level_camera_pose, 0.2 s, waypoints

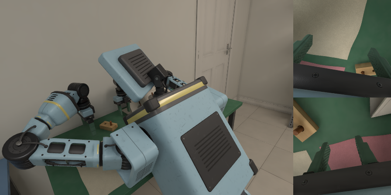R -189 497 947, 0 100 0, 76 0 65, 50. L -334 445 697, 0 100 0, -63 0 78, 110. Base. Camera 1395, -4 40 92, 100 9 0
R453624487500600500576500565050 L416611424500600500437500578110 B500500500

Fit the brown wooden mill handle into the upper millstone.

B502509500
